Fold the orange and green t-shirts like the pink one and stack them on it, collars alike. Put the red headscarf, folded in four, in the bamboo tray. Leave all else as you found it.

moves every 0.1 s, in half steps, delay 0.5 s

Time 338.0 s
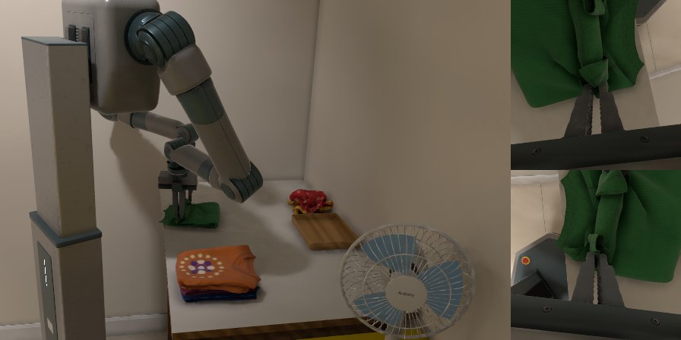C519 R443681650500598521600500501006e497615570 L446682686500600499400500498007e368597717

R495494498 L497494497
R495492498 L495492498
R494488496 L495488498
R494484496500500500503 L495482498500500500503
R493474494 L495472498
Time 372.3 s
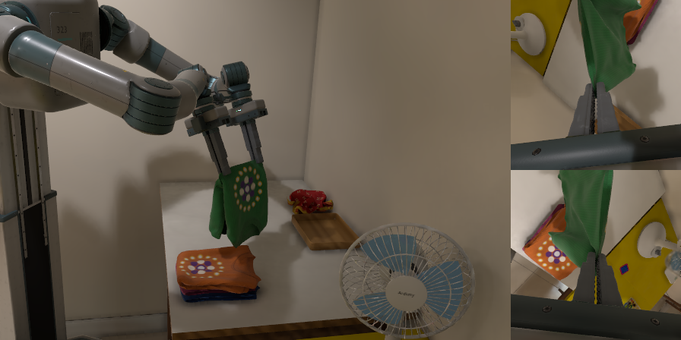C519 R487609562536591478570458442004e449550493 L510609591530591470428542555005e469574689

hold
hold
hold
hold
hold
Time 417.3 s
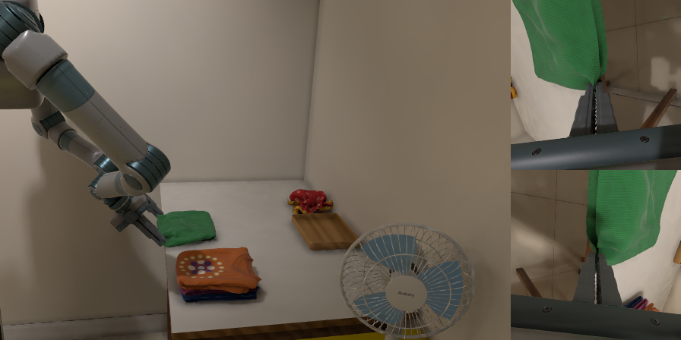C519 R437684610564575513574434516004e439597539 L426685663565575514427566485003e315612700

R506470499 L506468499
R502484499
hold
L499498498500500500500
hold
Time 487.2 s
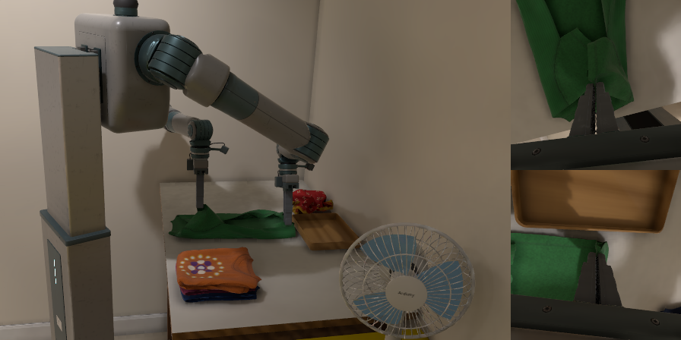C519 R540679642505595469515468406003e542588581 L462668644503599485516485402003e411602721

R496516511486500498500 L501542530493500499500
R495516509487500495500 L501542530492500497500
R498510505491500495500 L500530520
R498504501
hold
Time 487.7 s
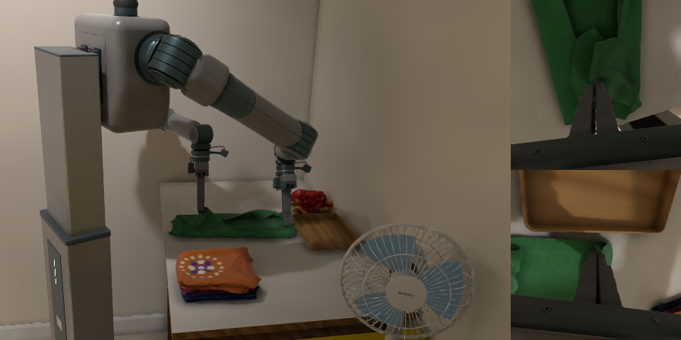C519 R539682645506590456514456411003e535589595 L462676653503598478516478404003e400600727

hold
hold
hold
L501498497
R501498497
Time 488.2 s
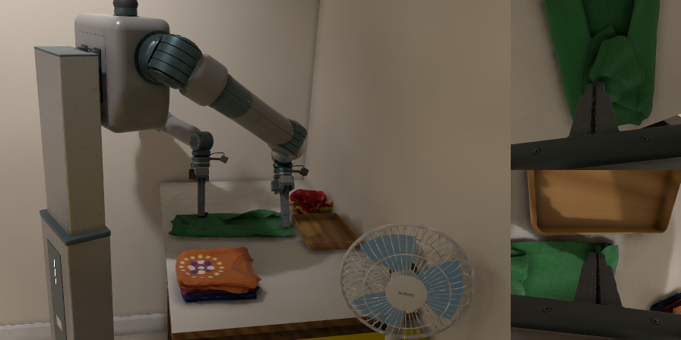C519 R539685646508587451514450414003e530590602 L462682658505597475515474405003e396600728

L502498495
R500496496 L500498496e508494503
hold
hold
R499498498 L499498498498500501500
hold
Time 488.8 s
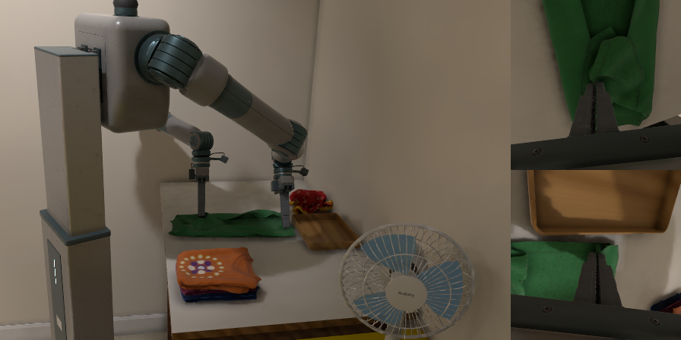C519 R539685646508587451514450414003e530590602 L463682657505597475515474405003e396600728

R497500503 L501498497
R495500513 L502500495
R493500523 L506500493497500499500
R493498527 L506502495496500500500
R494498525500500500500 L505500498495500498500
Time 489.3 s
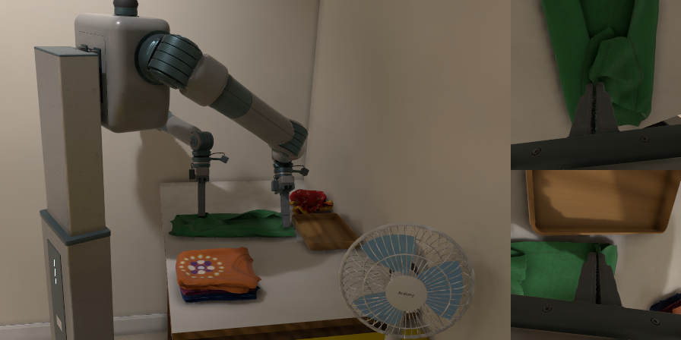C519 R539685646508587451514450414003e530590602 L463682657504597474516474405003e397599728

R493498523 L505500498496500500500
R496498520 L504500498496500500500
R495498518 L503498497496500500500
R497498512500498500510 L501498497497500499510
R496496511500498500505 L499498498499500498504
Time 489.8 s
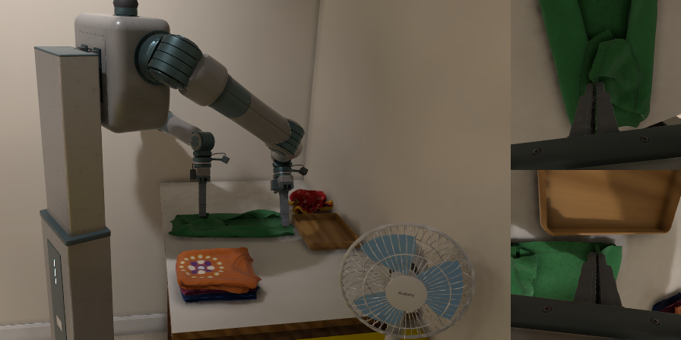C519 R538685650508587451514450414003e526590607 L464682656504596472515472405003e397599728

R497496508500500500506 L500498500
R498494505 L499496503500500500504
R497494503500500500510 L500496504500500500511
R497492503 L499496507
R497492503500500500506 L499496507500500500506
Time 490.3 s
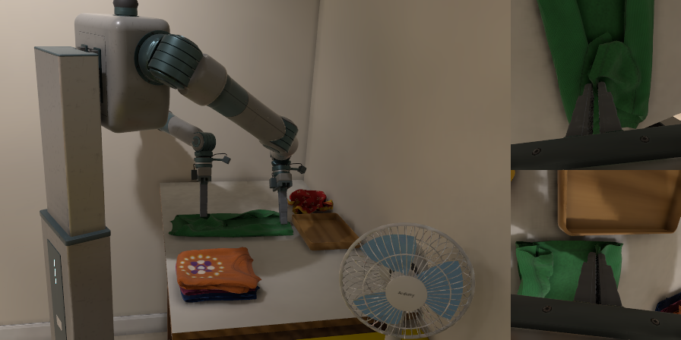C519 R537685655508587451514450415012e522590612 L465682656505595470515469406013e396599728

R498490505 L497494508
R498488505506500499500 L496490511503500501500
R496484506516500501500e535488471 L494486511510500502500
R495478504523500503500 L495480513516500501504
R494470505527500505500 L496472515519500502500
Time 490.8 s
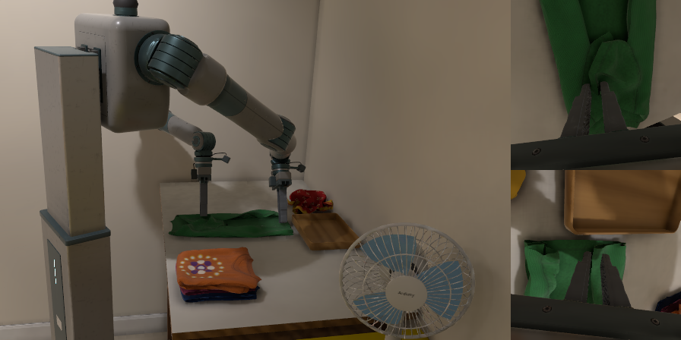C519 R537684657508586450514450415022e521589613 L464682658505595470515469406022e396598729

R492464506529500506503 L491462519519500502500
R488456508529500506500 L489454525519500502500
R487450510528500505500 L486448528520500504504
R486446508528500505500 L487446530520500504500
R488454508522500505500 L489454525515500504500
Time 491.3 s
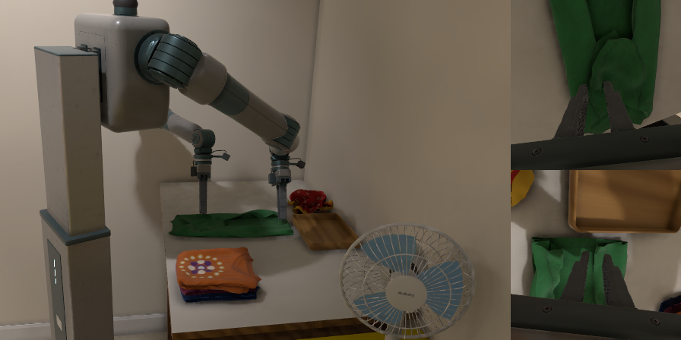C519 R536681659507591459515458410022e529587606 L464679661504597475515475405026e397597730

R493472503 L493470514
R496488502505500502500
hold
R499498498
hold
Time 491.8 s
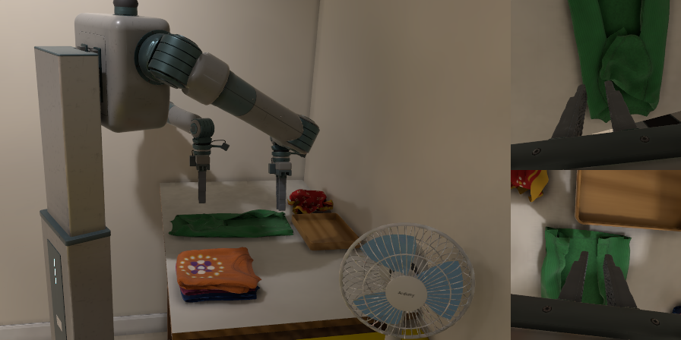C519 R534671661504598479516479404025e540584591 L461669667502599489516489402030e400592733

Le498508496
Le487526486
Le476544476
Le470554468
Le470556463
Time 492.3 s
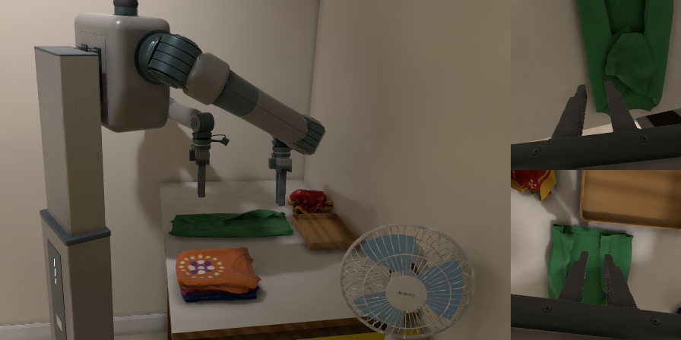C519 R533669661503599483516483403025e540584590 L461667668501600491516491402030e400591733

Le471554460
Le472554458
Le478546462
hold
hold
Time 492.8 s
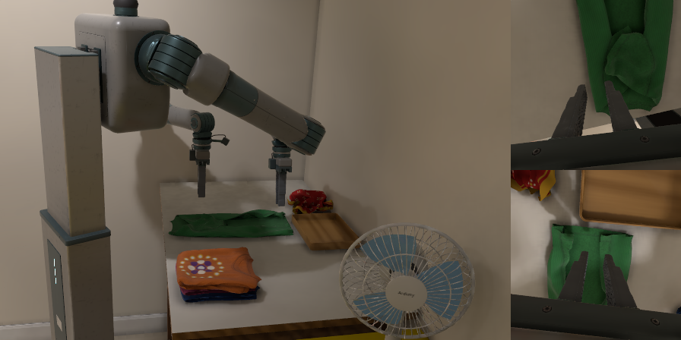C519 R533669661503599483516483403025e541584590 L461666668501600491516491402030e395600728

hold
R501492484501488502500 L507490501502512499500
R504486470503476503500 L516480506502524499500
R508482459505466502500e528482454 L524474509503534497500
R509484456505464502500 L528476509501536497500
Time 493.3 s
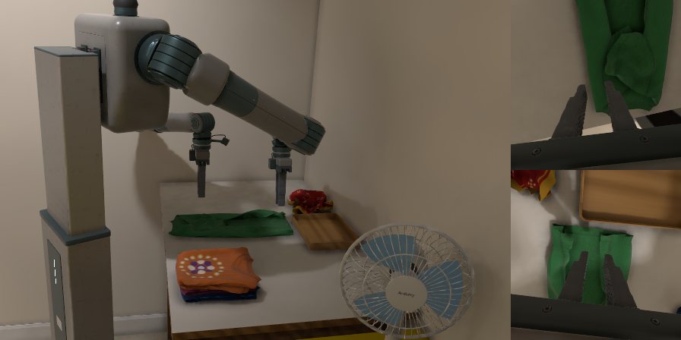C519 R533669661503599483516483403025e540584590 L461667668501600491516491402030e391608722

R507486457505464502500 L533478509501538497500
R506488460503464503500 L535482510502536499497
R508488464503464503500 L538484511504536498500
R507490466503464503500 L538486511504536498500
R506492469505464502500 L542488510501538497500
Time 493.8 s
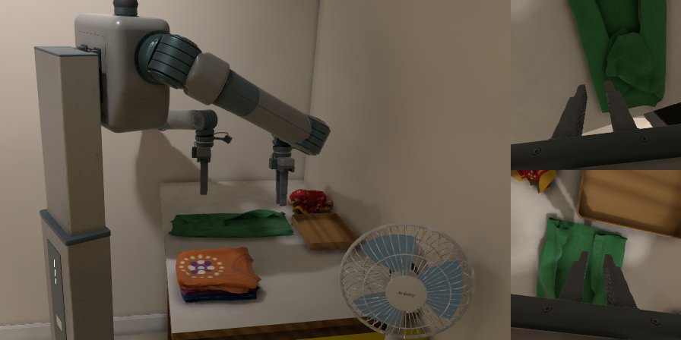C519 R535667656505599486533485407025e545582583 L465663670501600492499492400030e395604724

R505492472505464502500 L544490509501536497500
R504494476505464502500 L545492508501536497500
R504494480505464502500 L548494509501536497500
R502498486503464503500 L551494510501536497500
R501498488503464503500e510484484 L551496512501536497500
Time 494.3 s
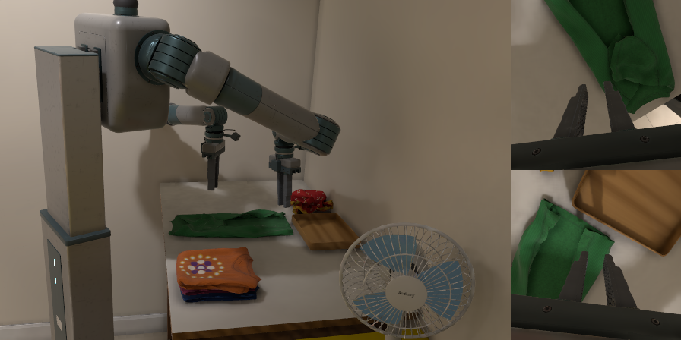C519 R536665648506599491557489419025e549579573 L473660672500600493471493404027e404600726

R499500494505464502500 L553498511503536497500
R500500496505464502500 L554500508503538497500
R501502497505462502500 L561504508503536497500
R502502499505462502500 L564506506501536497500
R503506501505464502500 L569512506501536497500
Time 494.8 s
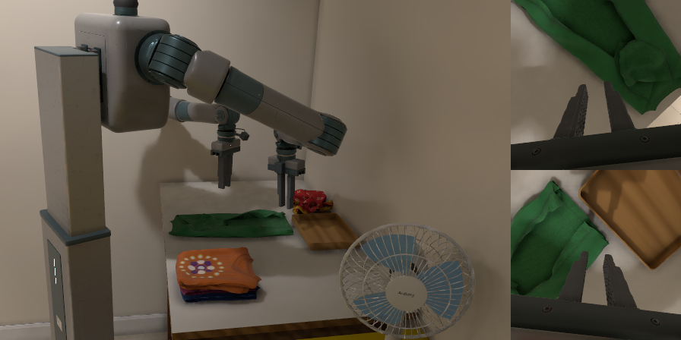C519 R537664644506600496578493437025e551577566 L484659675500600494446494416027e414595726

R503510501505464502500 L574514504501536497500
R504512500505464502500 L578518502503536497500
R504514500505464502500 L581522500503536497500
R506516499505464502500 L584524501503538497500
R504518500505464502500 L588528500502538495500
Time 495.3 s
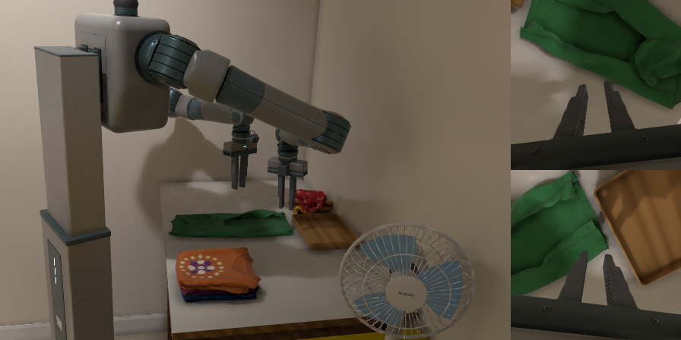C519 R538665644505600502592496461025e553575563 L498661676499600495425496434027e425592724

R506520499505464502500 L590530501502536495500
R504522500505464502500 L592532500503536497500
R505522502505464502500 L596534498503536497500
R505522502504466500500e500500504 L593534497503534497500
R504516500503476501500 L565524499500524496500
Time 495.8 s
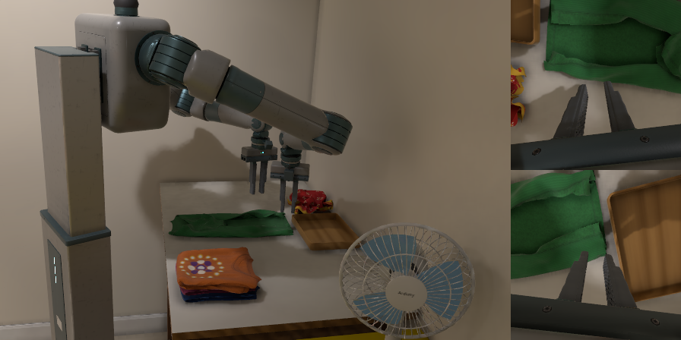C519 R540669644502600507599499488025e553575560 L516666677499600496409498458027e440589715

R500506500502488499500
hold
L496498500501500497500
L496498500
hold
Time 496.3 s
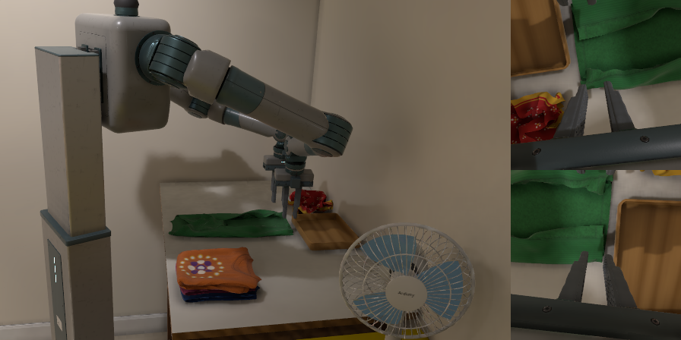C519 R541674644498599510599500514025e553575559 L536674677499600497401499483027e456587701

hold
L496498502
hold
hold
R493510499 L492510501
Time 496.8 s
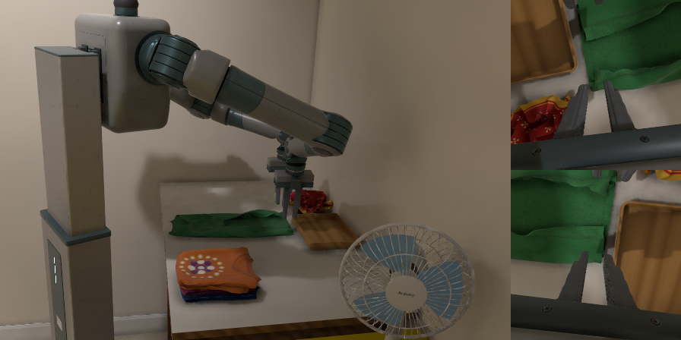C519 R541674644498599510599500515025e553575559 L537674677501600497401500484027e456587700

R491524495499500498500 L488522503
R488532492 L484532503
R489532494498500496500 L486532502
R491530495498500496500 L487530501
R492528497498500496500 L490528502
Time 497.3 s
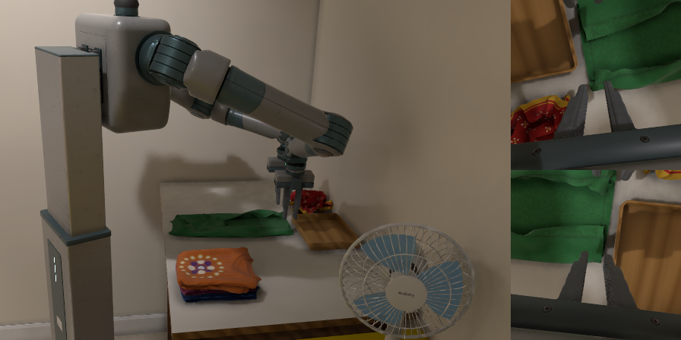C519 R541674644498599510599500515025e553575559 L537674677501600497401500484027e456587700

R497526497 L494528501
R497526499 L496528500
R497526499 L497526499
R497524499 L496524502
R497518499 L498518501
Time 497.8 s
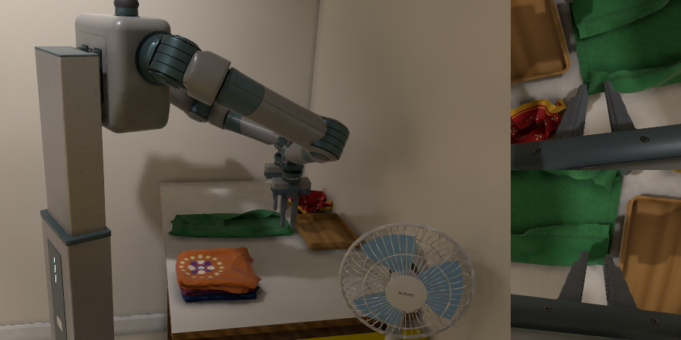C519 R540682643500600509599498515025e551580560 L534682678501600497401500484027e454590699

R496514502 L497514499
L497508499
R498504501
hold
hold
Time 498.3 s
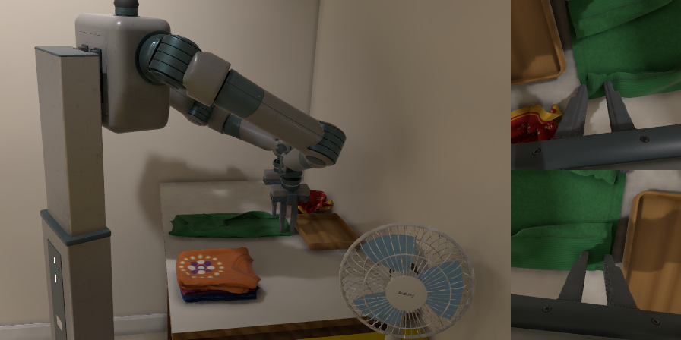C519 R540688643500600509599498515025e549583561 L534687678501600497401500484027e454593696

R497504499 L496506500
R495502498499500498497 L493506499500500500497
R493502499 L491506500
R490502498500500500494 L489506501500500500495
L488506499
R492502497500500500497 L488506499500500500496
R490502498 L488506499
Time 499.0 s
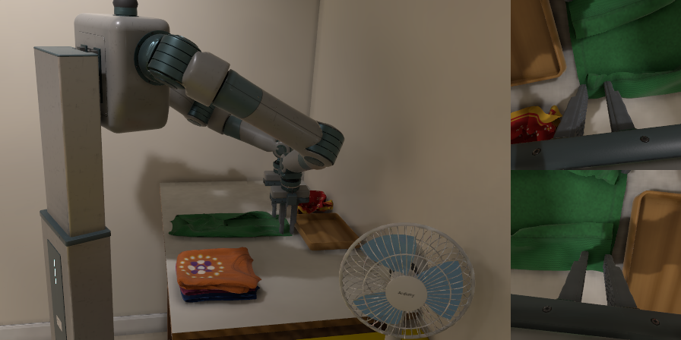C519 R539688643501600509599498515025e549583561 L534688678501600497401500484027e455593696

R490502498500500500495 L488506499500500500494
R490502498 L488506499
R493502499 L489506501
hold
R495502498 L491504500
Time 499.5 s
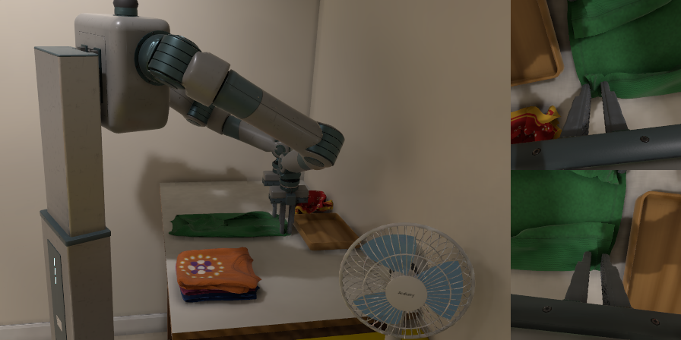C519 R538688643501600509599498515016e549583561 L533688677501600497401500484017e454593697

R495502498498500501497 L491504500500500500497
hold
R497502499500500500503
hold
R499502498500500500495
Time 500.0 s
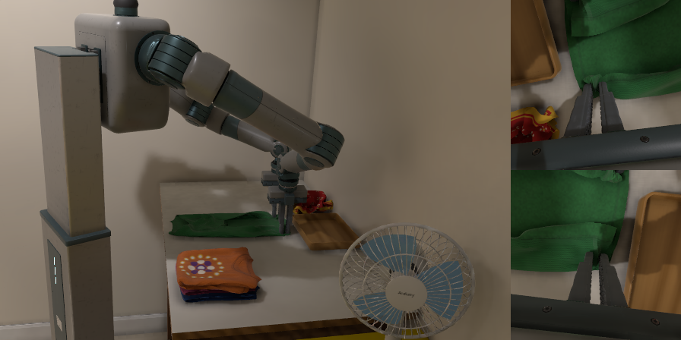C519 R537688643501600509599498515011e549584561 L532688677501600497401500484011e453594698

R499502498499500498495
hold
hold
hold
hold
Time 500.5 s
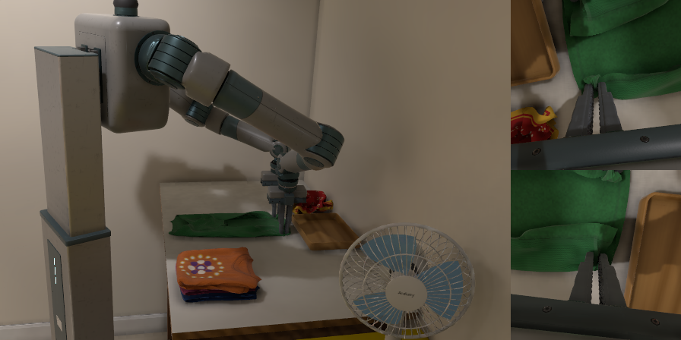C519 R537688643501600509599498515010e549584561 L532688677501600497401500485009e452594698

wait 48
R495492498501500502500 L494494501502500499500e500494504
R490480498503500501500 L489484501501500497500e490492518
R488468497 L484472499502500495500e483490530
R484460499503500497500 L481464498501500493495
R481456498501500493500 L480456496500500491500
R479456498500500491500e509482500 L479454497500500491500
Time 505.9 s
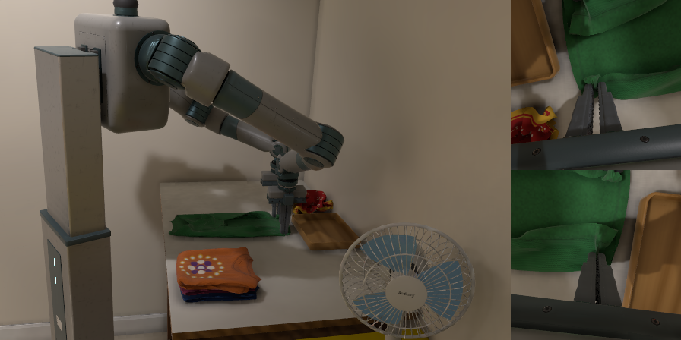C519 R537688643501600509599498515003e549584561 L532688677501600497401500485009e452594698

R479454497500502491500e510480502 L479452497500500491500
R477454497500502491500 L475452498501500493500
R472452497502500490500 L472452495500500491500
R468450497502500490500 L469450494500500491500
R463448497502500490500 L464450494502498490500
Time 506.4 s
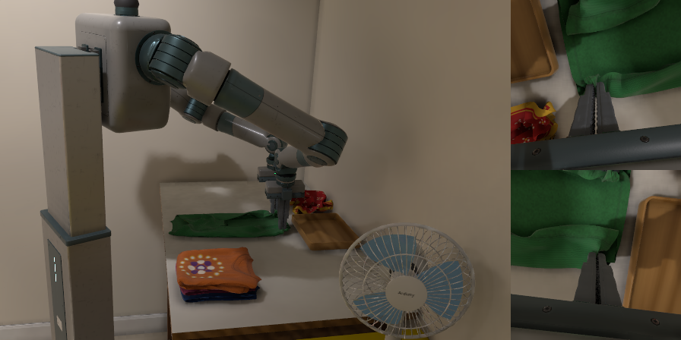C519 R534681642503599511599495515003e551581559 L529681677506600498401505485004e447592707

R462448498500500491500 L462448493502498490500
R457450498500500491500 L459450492502500490500
R456450496501500488500 L455450492500500491500
R451452494501502488500 L452452491500500491500
R448454493501502488500 L449454490499500489500
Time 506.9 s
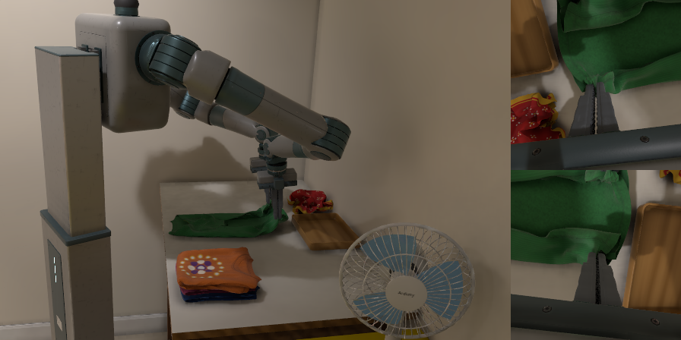C519 R529671642510599513598488514003e552577558 L524671676513599499402513484004e439590715

R445458494499500489500e496498539 L445458490501500488500
R442460493499500489500e494500545 L441462492502500490500
R440462494501500488500 L440464490502500490500
R438466493502500490500 L438468489502500490500
R436472490502500490500 L435472488500500491500
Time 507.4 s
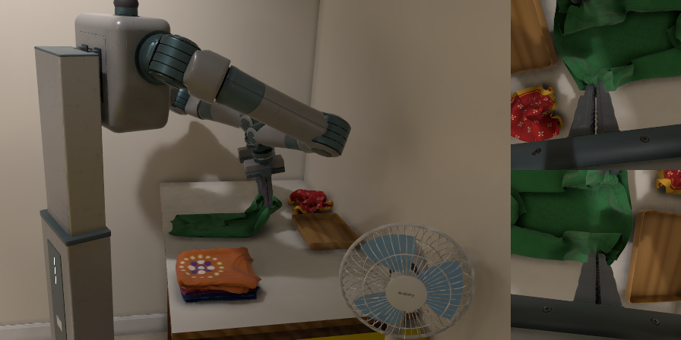C519 R520660641518597514597480514003e552577562 L515660674521598500403520484004e430588723

R433476489500500491500 L435478488500500491500
R431482489500502491500 L433482489500500491500
R436486490500502491500 L436486490503500492500
R455492492 L455492492502500495500
R476496496500500496500
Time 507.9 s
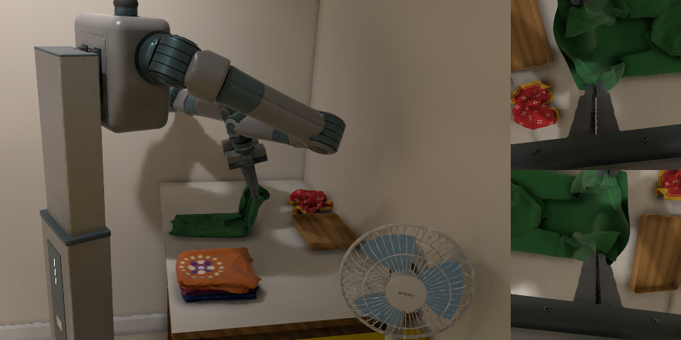C519 R507652639526595515595472513003e550578572 L502652672529596502406529484004e419588729

hold
hold
hold
L497498499
hold
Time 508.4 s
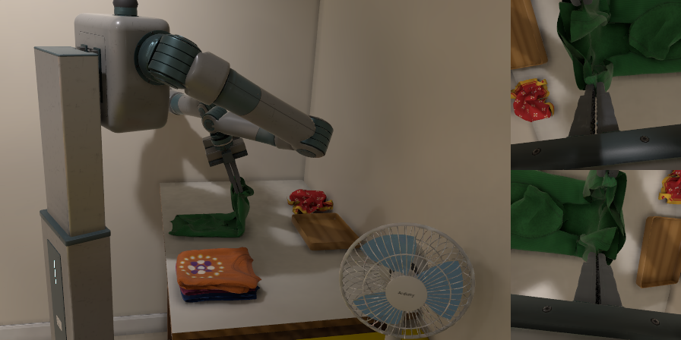C519 R495649638531594515593467512003e544584581 L489649670534594503407534485004e410590731

L497498499
R499498498
hold
hold
L500498500
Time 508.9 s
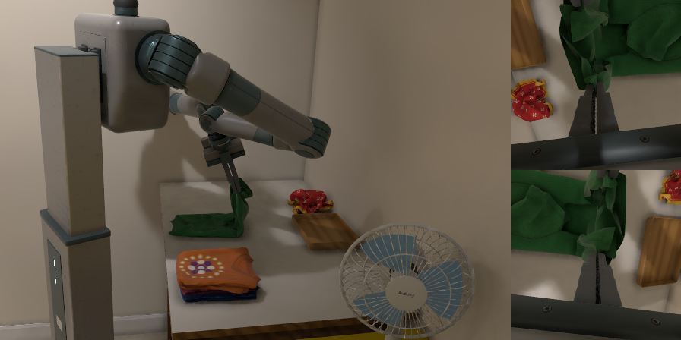C519 R495649638532593515593466512003e544584582 L490649670534594503407534485004e410589731

R500498500 L500498500 B499501499
R503498501 L503498501 B497501499
R506498504 L503498503 B496501498
R506498504500498500500 L506498504 B496501498
R509498505 L507498506500498500500 B495502497
R512500508 L510498507 B494503497
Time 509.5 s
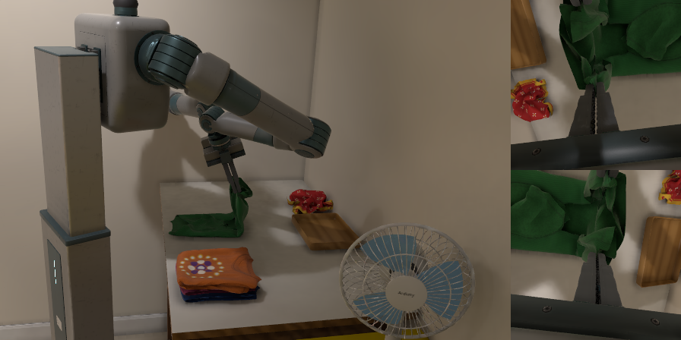C519 R495649637532594515593466512003e544584582 L489649670534594503407534485004e410589732

R513498509500498500500e508484499 L510498507 B493503497
R514498511e510482498 L510498508 B492503496
R514498511 L513500509499498498500 B491503496
R516498510500498500500 L514498511 B491504495
R518498511 L517498512502496499500 B490504495
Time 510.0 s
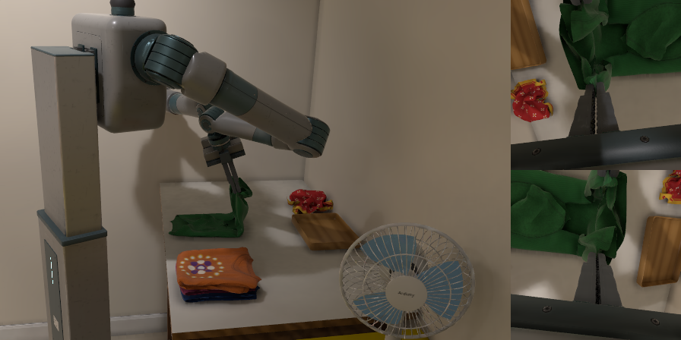C519 R495649637532594515593466512003e542583579 L489649670534594502407534485004e409589731

R520498515502496499500 L518498516 B489505495
R523498516 L520498515500496500500 B488505495
R524498518502496499500 L518498516 B488505494
R524498518 L519498518500496500500 B487505493
R525498517500496500500 L522498519 B487506493
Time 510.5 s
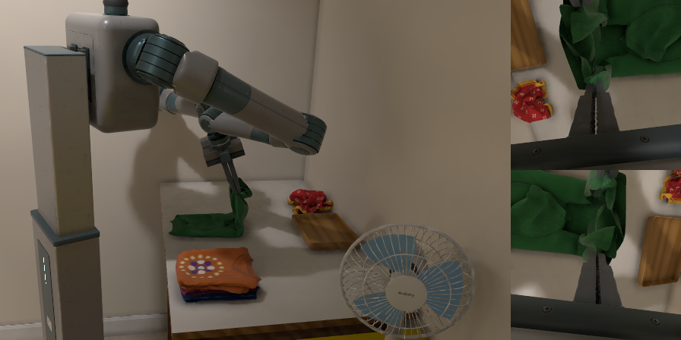C519 R494649637532594515593466512003e539580575 L489649670534594502407534485004e408588730

R526498519 L524496518502496499500 B486506493
R529498520500496500500 L524498520e511488504 B486506493
R530498522 L524498520499496498500 B485506492
R529498520500496500500 L525498522 B485506492
R530498522 L525498522500496500500 B484506492
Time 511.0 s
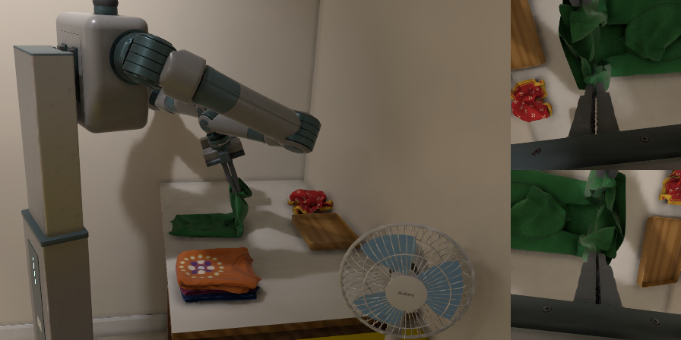C519 R494649637532594515593466512003e535578570 L489649670534594502407534485004e406587728

R530498522502496499500 L525498522502496499500 B484507492
R532498523502496499500e507482501 L527498521502496499500 B483507492
R530498523 L528498523500496500500 B484507492
R533496524500496500500 L528496523500496500500 B484507492
R532498523500496500500 L528496523500496500500 B483507492
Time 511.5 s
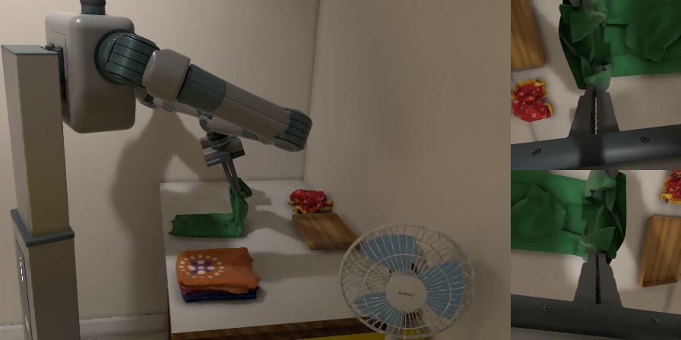C519 R494649637532594515593467513003e526574563 L489649670534594502407534485004e403585726

R533498524500494500500 L528498523499496498500 B483507492
R530498523 L528498523501496497500 B483507491
R530496523502496499500 L528498523501496497500 B484507491
R530498523502496499500 L528498523500496500500 B483506492
R532498523 L526498523500496500500 B484506492
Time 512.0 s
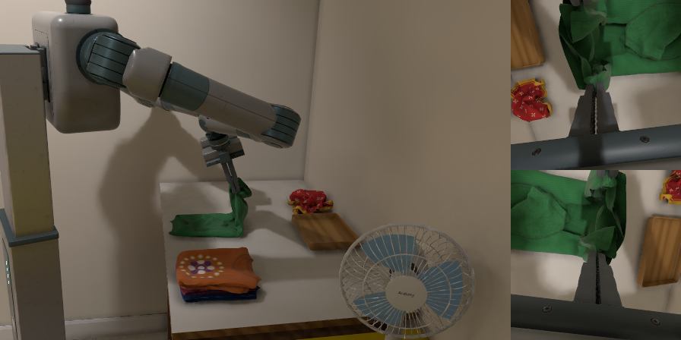C519 R494649638532594515593467512003e517571557 L489649670534594502407534485004e401583723

R532498523500496500500 L525498522500496500500 B484507492
R531498521500496500500 L525496522502496499500 B484507492
R530498522500496500500 L525498522500496500500 B484506492
R527498521500496500500 L524496520500496500500 B485506492
R527496521502496499500e501488513 L526498519500496500500 B486506493
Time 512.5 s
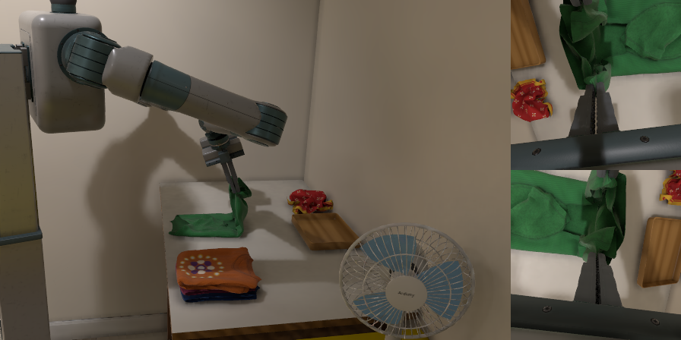C519 R494649638532594515593466512003e508569552 L489649670534594502407534485004e398582720

R527498521502496499500 L524498520 B486506493
R527498521 L523498521501496497500 B486506493
R525498517500496500500 L522496519 B487506493
R523496516 L518496516501496497500 B488505494
R523496516 L518498516 B488504495
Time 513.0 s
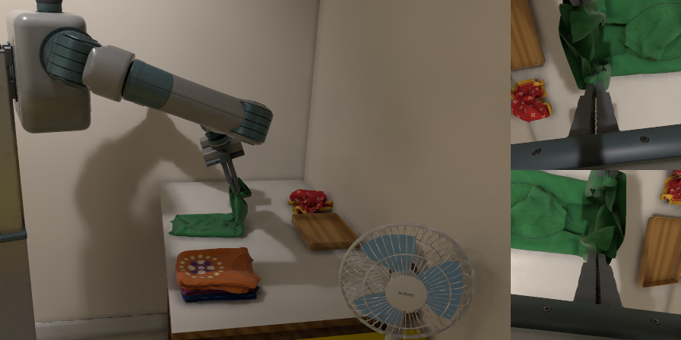C519 R494649637531594515593467513003e501568549 L488649670534594502407534485004e396581718

R523498516502498499500 L519498513500496500500 B489504495
R520498515 L517498514 B490504495
R517498512499496498500 L517496512 B490504495
R517498512 L514498511500498500500 B491504495
R514498511 L511498510 B492504496
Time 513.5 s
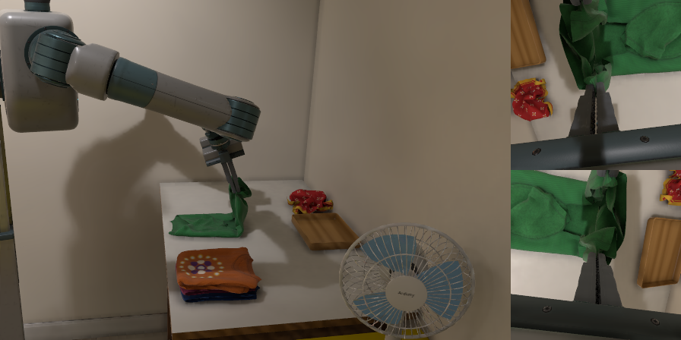C519 R494649638531594515593467513003e493566547 L488649671535594503407535485004e394580715

R513498509 L510498508 B493503496
R512498508502498499500 L509500509500498500500 B493502497
R510496507 L507498506 B495502497
R508496503 L506496504 B496502498
R506498504 L506496504 B497502498
